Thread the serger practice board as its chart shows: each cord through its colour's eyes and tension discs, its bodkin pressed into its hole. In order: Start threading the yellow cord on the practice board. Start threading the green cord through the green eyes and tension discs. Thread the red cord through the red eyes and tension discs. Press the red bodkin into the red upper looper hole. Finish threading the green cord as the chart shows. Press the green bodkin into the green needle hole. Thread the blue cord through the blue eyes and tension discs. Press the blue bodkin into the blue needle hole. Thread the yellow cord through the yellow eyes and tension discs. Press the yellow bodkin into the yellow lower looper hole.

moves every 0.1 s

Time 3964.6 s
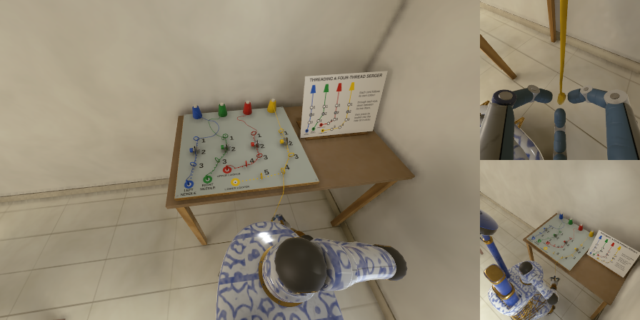C551 R545760335447560560585540535027t500479633i518511633m482511633e609653269 E494551

R501500500
hold
hold
R500499501
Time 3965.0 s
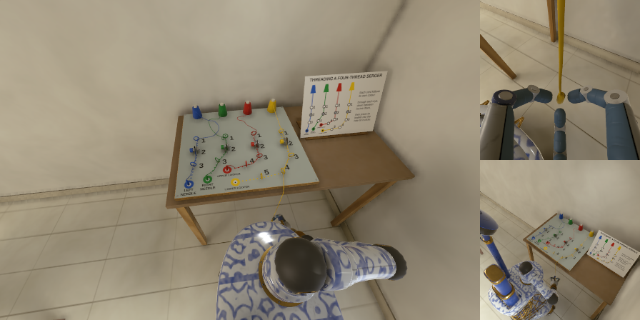C551 R545760335447560560585540535027t500479633i518511633m482511633e609653269 E494551

hold
R500500500
hold
hold
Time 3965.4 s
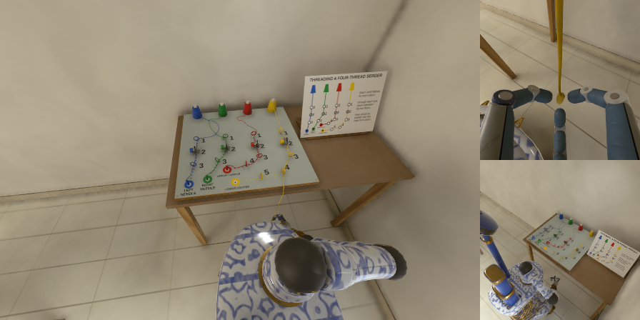C551 R545760335447560560585540535027t500479633i518511633m482511633e609653269 E494551

Rt500504500i498499500m502499500
Rt500506500i496497500m504498500
Rt500506500
Rt500505500i496497500m504498500
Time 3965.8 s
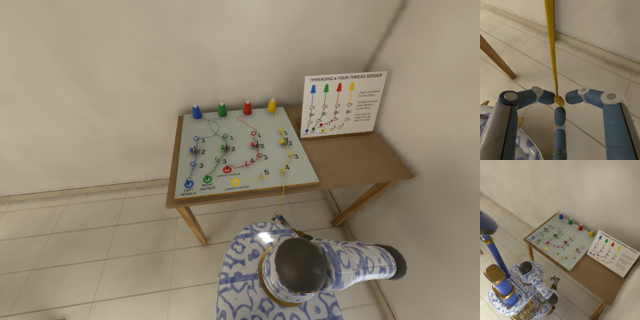C551 R545760335447560560585540535018t500484633i515508633m485509633e610653269 E494551

Rt500504500i495498500m504497500
Ri496498500m504497500
Rt500501498i497499498m502498498
Rt500502498i498499498m502499498
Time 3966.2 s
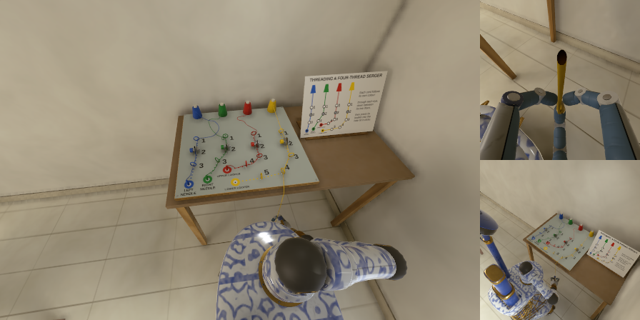C551 R545760335447560560585540535010t500487632i511507632m488506632e610653269 E494551

Rt500502499i498499499m502499499
hold
hold
Ri498499499
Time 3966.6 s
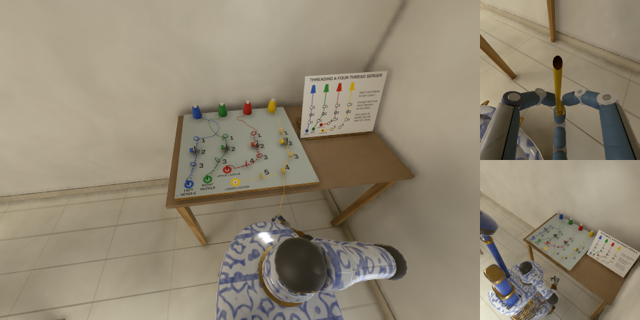C551 R545760335447560560585540535009t500488632i511507632m489506632e610653269 E494551

hold
hold
hold
hold
